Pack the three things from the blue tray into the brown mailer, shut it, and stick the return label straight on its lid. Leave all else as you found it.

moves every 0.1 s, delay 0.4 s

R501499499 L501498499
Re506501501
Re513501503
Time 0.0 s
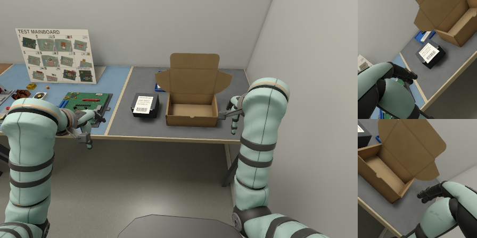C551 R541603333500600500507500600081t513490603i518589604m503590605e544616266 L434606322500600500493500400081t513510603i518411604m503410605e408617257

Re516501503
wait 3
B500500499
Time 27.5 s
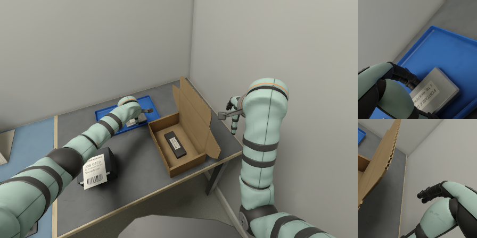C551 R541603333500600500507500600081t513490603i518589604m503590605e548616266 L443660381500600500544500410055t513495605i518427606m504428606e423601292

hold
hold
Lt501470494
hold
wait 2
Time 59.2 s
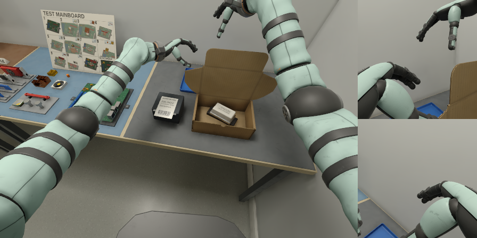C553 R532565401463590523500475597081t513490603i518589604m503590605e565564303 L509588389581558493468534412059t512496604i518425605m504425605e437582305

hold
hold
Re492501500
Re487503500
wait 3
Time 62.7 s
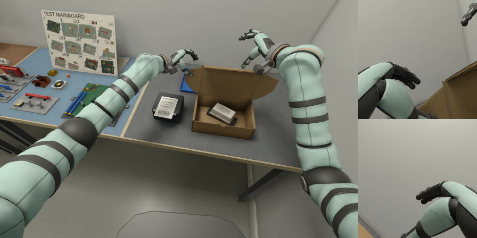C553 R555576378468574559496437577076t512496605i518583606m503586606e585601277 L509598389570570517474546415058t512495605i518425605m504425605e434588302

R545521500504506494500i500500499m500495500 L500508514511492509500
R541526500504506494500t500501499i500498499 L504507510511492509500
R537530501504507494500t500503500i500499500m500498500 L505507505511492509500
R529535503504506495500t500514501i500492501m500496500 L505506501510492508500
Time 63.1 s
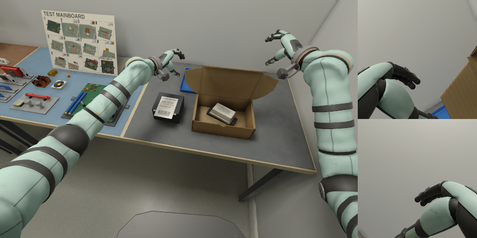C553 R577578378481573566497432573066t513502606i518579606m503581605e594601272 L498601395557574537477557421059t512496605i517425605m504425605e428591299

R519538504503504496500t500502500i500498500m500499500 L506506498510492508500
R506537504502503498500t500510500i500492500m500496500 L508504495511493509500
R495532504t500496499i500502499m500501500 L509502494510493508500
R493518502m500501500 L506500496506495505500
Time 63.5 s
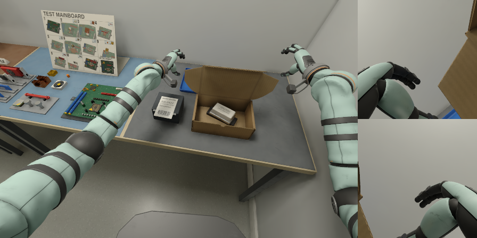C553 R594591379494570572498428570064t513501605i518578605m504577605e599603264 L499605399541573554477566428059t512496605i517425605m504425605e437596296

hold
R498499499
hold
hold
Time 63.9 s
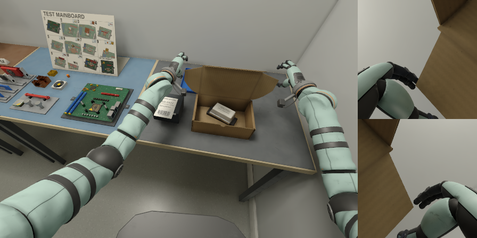C553 R597606382498568573499426568054t513507605i518573605m504575605e597606262 L502607398527569568476573436059t512496605i517425605m504425605e449603290

hold
R499497499 L498498499
R498496499
hold
hold
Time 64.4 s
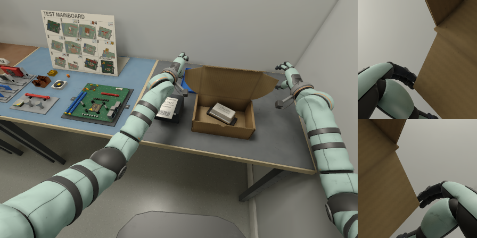C553 R597607382498568573499427568060t513504604i518576605m504576605e596606262 L503607398526568568476573436059t512496605i517425605m504425605e451603289

R499498499
hold
Re494502503
Re485506505
Re479508506
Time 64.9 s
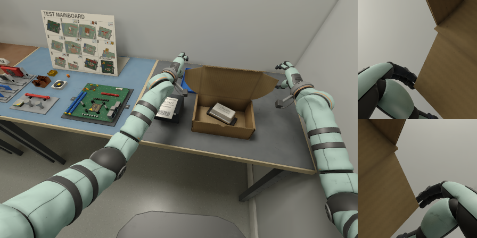C553 R596606382498568573499427568060t513503604i518576605m504576605e596606262 L502607398526568568476573436059t512496605i517425605m504425605e451603289

Re476509508
Re480506507
hold
L499498499
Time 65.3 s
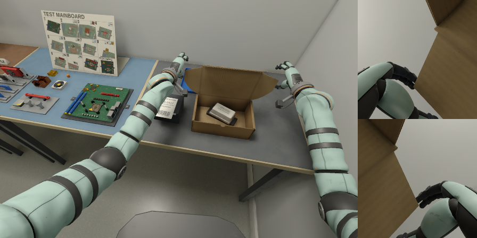C553 R596607382498568573499427568060t513503604i518576605m504576605e593608263 L502607398526568568476573436059t512496605i517425605m504425605e451603289

hold
hold
R492499493499500499500 L503498491
R486500486 L507498483
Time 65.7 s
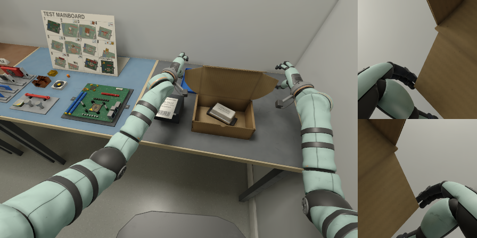C553 R596607382498568573499427568060t513503604i518576605m504576605e586611264 L502607398526568568476573436059t512496605i517425605m504425605e451603289

R485498481 L506498477
R486498478 L505498474e498513485
R484499478498500501500 L507499474498501500500t502501500e495511488
R480499480496499502500t504500501 L511500475495502499500t506500500e496508491
R477500486492497506500t508501501e491504497 L515500479490503497500t509499501e496501500
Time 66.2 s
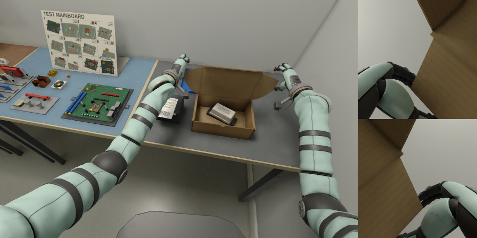C553 R594607379498569573498427569060t513503604i518576605m504576605e583613262 L504607395526568568476573436059t512496605i517425605m504425605e452605286

R477501492488496510500t509502501e500498503 L518501484486504495500t511499501e494494509
R482502498487495512500t510502501 L517501490484505493500t510499501e490489516
R486500501488494513500 L513500495484506491500e485485521
R488498501489494514500 L510498497484506490500t505498500e481481523
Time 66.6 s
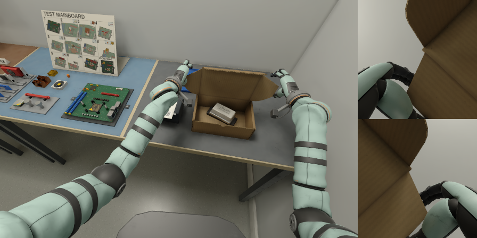C553 R587607370498571571498429571062t506502604i518576605m504576605e578618256 L507607384526571566475571434061t505498604i517425605m504425605e451611280

R489497499490493515500t504502500 L508497496485507490500e480480523
R488496495491492515500 L507497492486508489500e484484516
R488498492493491515500t503502500 L507498488488509489500t502499500i501500500
R488500488497490513500t502501500 L506500485493511489500i501500500
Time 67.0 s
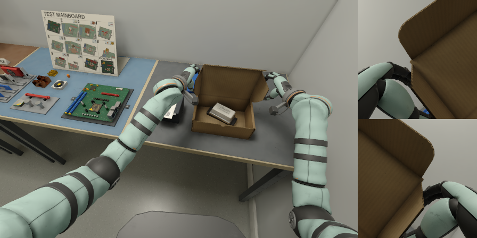C553 R579609368480580556503443582061t514503605i518576605m504576605e578617259 L514609379538580546476557422061t514498605i517425605m504425605e446607286

R489504485501489510500 L505504482498512490500t501499500
R491507483507489505500t501501500 L501506481505511492500i501501500
R493509482513490501500i501499501 L499509481511510494500t500499500
R495512481516493498500 L498512480515507496500i501501500
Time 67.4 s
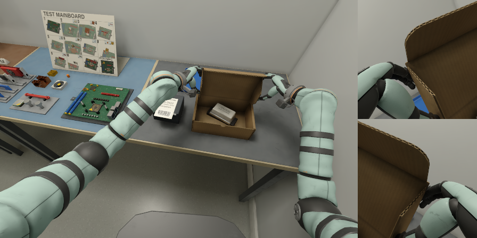C553 R574609366456580541504456590060t515504605i517576605m504576605e582614261 L519609376555580524474544414060t515497604i517424605m504425605e439601292

R497514482517496496500t501500500 L496514481518504498500
R499514483517499495500t500500501 L495515483518501498500t500499500
R503512486513501495500t499500500i500498500e494508480 L494515486515500498500
R511499491503504494500e511501488 L495509492509500498500t500500501i501502501
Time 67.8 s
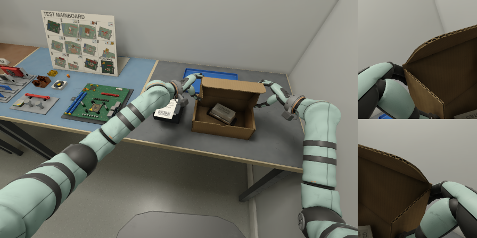C553 R570612359443572540494448585060t514504605i517576605m504576605e583617255 L520612368568571518466552422060t514496604i518424605m504425605e431602290

R516484495492506493500t500503500i500499500m500499500e521494497 L496503497t501500500
R511473494487507493500t500509500i499497500m500497500e523491502 Lt501501500i500505501
R502468490485508492500t500499500i500501500m500499500e521491505 L498499499500500500500i499503500
R492465489485508492500m500501500e518490512 Lt500496500i499504500m500502500
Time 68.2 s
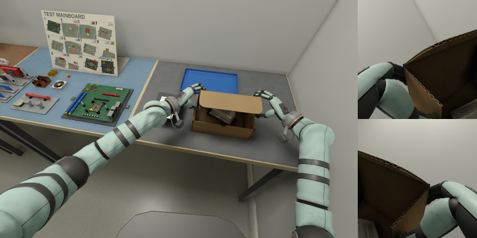C553 R570618353446564554488430570060t513503605i518576606m504576605e578621246 L518618362570563533466571439060t513496604i518422605m504424605e426607284

R484464491485508492500e514487521 Lt500491500i499507500m500503500
R473471494485508492500m500501500e505487529 Lt500492500i499507501
R463480498485508493500e495488535 Lt501496501i499505501m500502500
R456489502485508493500e485489539 Lt501501500i499503500m500501500
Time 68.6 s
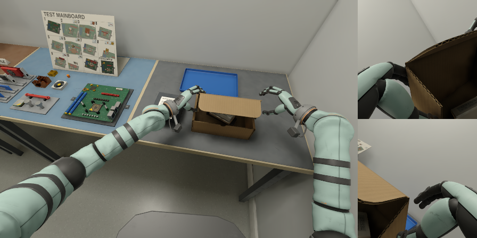C553 R575609350460578547488444582053t513508605i518574606m504574605e587618245 L517619362571561535466573441061t513496605i519422605m504424605e424607284

R453497506486508492500e475489540 Lt501503500i499502500
R452504510486507492500 Lt501503500m500500499
R456508512487507493500 Lt501503500i500501500
R473505507492504496500 L500498499t501503500
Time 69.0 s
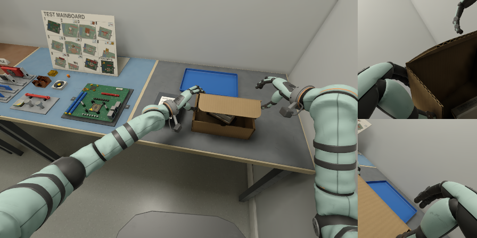C553 R564597347475591532494465594060t513503605i518576606m504576605e589613257 L517619362571561535466573441054t512491605i518423606m504425605e424607284

R491500501 Li500501500m500500501
R500498499500500500500 Lt501502500m500500501
Lt501502500
Lt501501500
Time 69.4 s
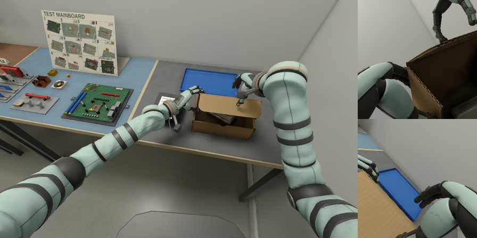C553 R545599350489598514502486599060t513503605i518576606m504576605e576608273 L517619362571561535466573441058t512494605i518422605m504425605e424607284

Lt501499500i500502500m500501500
R500503498 Lt501496500i500504501m500502500
R500512498 L500499500
R500519499498500500500 Li500503501m500501500
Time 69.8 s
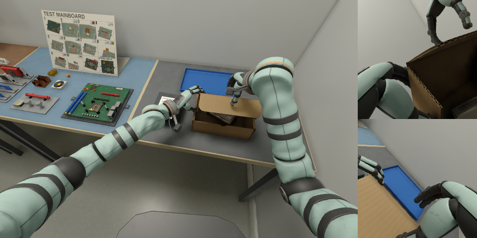C553 R543600351491599512503488599060t513503605i518576606m504576605e574608275 L517619362571561535466573441060t512496605i518422605m504424605e424607284

R501521500495500501500 L501499500t501503501i500499500m500497500
R500519502 L496495502t501509500i500494500m500492500
R501516503503500500500t499500500 L486487506t501511500i500492500m500490500
R501514503506500499500 L478480507t501509499
